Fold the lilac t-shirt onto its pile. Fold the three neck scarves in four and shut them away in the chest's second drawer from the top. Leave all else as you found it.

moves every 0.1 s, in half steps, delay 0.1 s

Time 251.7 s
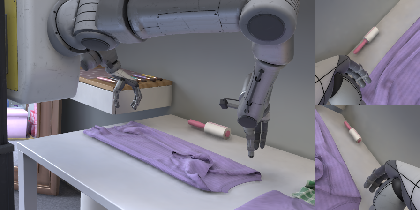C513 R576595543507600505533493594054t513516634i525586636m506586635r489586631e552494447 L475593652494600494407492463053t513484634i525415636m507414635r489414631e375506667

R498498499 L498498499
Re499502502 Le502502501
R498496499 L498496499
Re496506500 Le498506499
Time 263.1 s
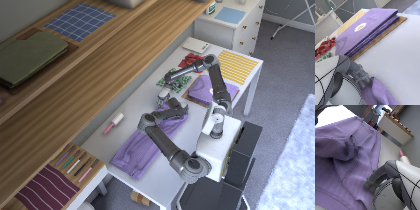C548 R485913620498600497432497427050t513518634i525584635m506585635r488585632e572817623 L520913591497600497441496419050t513482635i524416636m506416636r489415631e462826503

R502492497 L499492502
R504492498 L500494503
R506494499 L502498504
R506496499 L501498506
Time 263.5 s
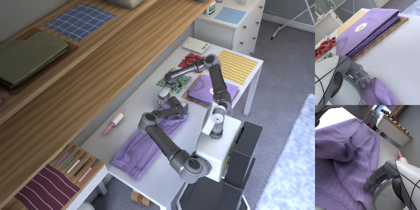C548 R485912620497600496432495427050t513518634i525584635m506584635r488585632e573817623 L519912592497600497441495419050t513482635i524416636m506416636r489415631e463825504

R506498499 L502498504
R506498499 L502498501
L500498500
hold
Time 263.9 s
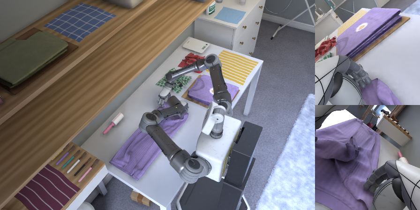C548 R486912621497600496432495427050t513518634i525584635m506584635r488585632e574817623 L519912593496600497441495419050t513482635i524416636m506416636r489415631e464826505

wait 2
R501500498 L501502498
R501504498 L501506498
R501510496 L501510496
R501512496 L501512496
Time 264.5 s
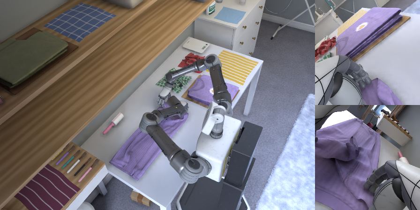C548 R486913621497600496432495427050t513518634i525584635m506584635r488585632e574818623 L519913594496600497441495419050t513482635i524416636m506416636r489415631e465826505

R501512498 L501514496
R501512498 L502514497
R501510498 L501510498
R501508498 L500508497m500499500
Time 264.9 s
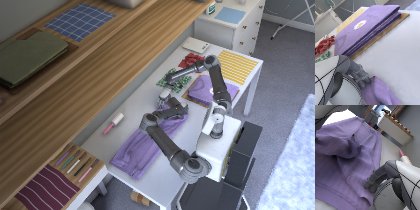C548 R486916621497600496432495427050t513517634i525584635m506584635r488585632e573820623 L520916593497600497441495419050t513482635i524417636m506417635r489415631e465829505

hold
L500508497497500500500m500498500
Li501499500
hold
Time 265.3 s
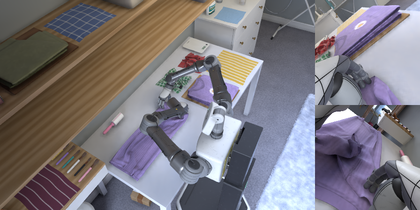C548 R486916621497600497432496427050t513518634i525584635m506584635r488585632e573820623 L520916593497600497441496419050t513483635i524417635m506417635r489415631e465829505

Rt500501500i500498500m500499500r500498500 Lt501497500i501501500m500500501r500502500
R501508496t501504500i500495500m500495500r500494500 L499508494t501494500i500504500m500504501r500505500
R499508494 L498506493t501494499r500505500
R498506493i500495500m500496500r500494500 L496506492t501494499i500505500m500504500r500505500
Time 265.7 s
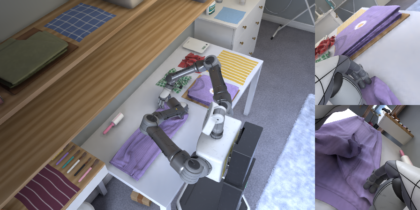C548 R486916620497600497432496427047t513518634i525581635m506582635r488581632e573820623 L520916593497600497441496419044t514479635i525418635m506419635r489419631e465830505

R496506492i500495500m500496500r500494500 L495508491t501495500i500504500m500505500r500505500
R496508492t501505500i500495500m500496500r500494500 L496508489i500504500r500505500e503496502
R498508493i500495500m500496500r500494500 L496506489t500497500i500504500m500504500r500505500
R498508493t501505500i500495500m500496500r500494500 L495506491t501496500i500504500m500504500r500505500
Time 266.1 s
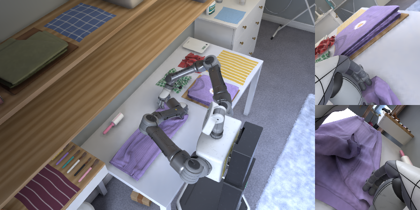C548 R485916620497600497432496427041t513519634i525576635m506576635r488573632e572820623 L519916592497600497441496419034t515473634i525422635m506424635r489425631e464829505

R496508492t501505500i500495500m500496501r500494500 L495506491i500504500m500504500r500505500
R496508492t501506500i500494500m500496501r500494499 L495506491t501496500i500504500m500504500r500505500
R499508492i500494500m500496500r500494499 L496506492t501497500i500504500m500504500r500505500
R499508492t501506500i500494500m500495500r500494500 L496506492t501497500r500505500
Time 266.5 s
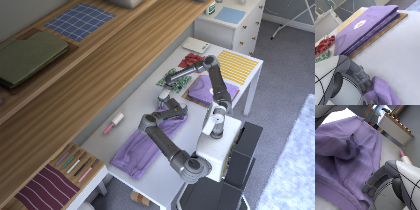C548 R484916619497600497432496427033t514521634i525571636m506571635r488566631e571820623 L518916591497600497441496419025t515469634i525426635m506429635r489432631e463828504

R498508493t501507500i500494500m500495500 L495506491t501497500i500503500m500504500r500505500
R498508493t501507500i500493499m500496500r500495500e488502499 L495506491t501496500i500503501m500504501r500506500
R498508493t501508500i500493499m500495500r500494500 L495506491i500503501r500506500
R498508493t500503499i500493499m500495500r500495500 L495506491t501496500i500504500m500504500r500506500
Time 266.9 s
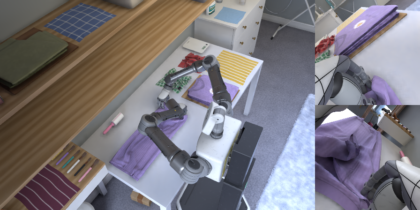C548 R484916618497600497432495427025t514524635i525564636m506565635r488559631e570819623 L517916590497600497441496419017t516465634i525430635m506433635r489438632e462828503

R498508493r500495500 L496506492t501496500i500505500m500505500r500506500
R498508493i499494500m500495500r500495500 L497506490t501496500i500505500m500505500r500506499
R498508493i499495500m500496500 L497506490t501496500i500504500m500504500r500506499
Ri500494500m500496500 L496506492t501496500i500505500m500505500
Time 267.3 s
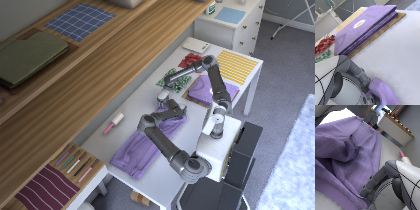C548 R483916617497600497432495427020t514523634i525558636m507560635r488552632e569819623 L517916589497600497441496419008t517461634i525436635m506438635r489445632e461828503

Ri500494499m500496500 Lt501495500i500505500m500505500
Rm500496500 Lt501494500i500505500m500505500
Rm500496500 Lt501493500i500506500m500506500
Rm500495500 Lt501497499i500507499m500504499
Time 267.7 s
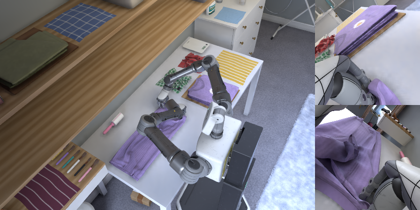C548 R482916617497600497432495427015t514522634i525554636m507555635r488551632e569819623 L516916589497600497441495419003t517459636i525439636m506442636r489448631e461828502

Rt501510499i499496498m500499499 Li500508499m500501499
Rt502521496i497491496m499497498 Lt501493498i500505499m500503499
Rt504532491i495485493m499494496 Lt502481495i498507497m500506498
R504506498t505541484i494480489m499491495 Lt504467487i496514493m499510496
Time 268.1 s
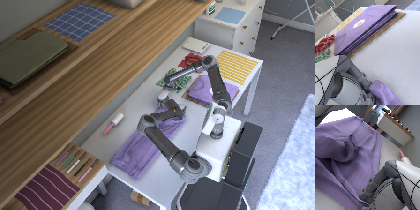C548 R482916617497600497432495427005t515530633i525550634m506552634r488551632e569819623 L516916589497600496441495419000t517460636i526444636m506443636r489448631e461827502

Rt505538483i493480489m499491495 L501506496t506454476i494522488m499514492
R504504498t505539483m500490495 Lt507454474i494524487
R503502500t505539483 L501504496t506455475
R503502500t505538482 Lt506456475i494524488
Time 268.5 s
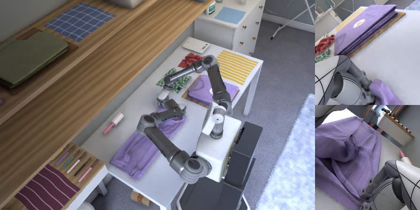C548 R483916617497600496432495427000t516534633i525550634m503550633r488550631e570819623 L516916589497600496441495419000t517456635i526443636m509444636r489448631e461827502

R503502500t505539482i493479488m502490496 L502502497t506456475
R503502500t505538482 Lt506456475
R503502500t505539482m501489495 Lt506456475
Rt505540481 Lt506456475
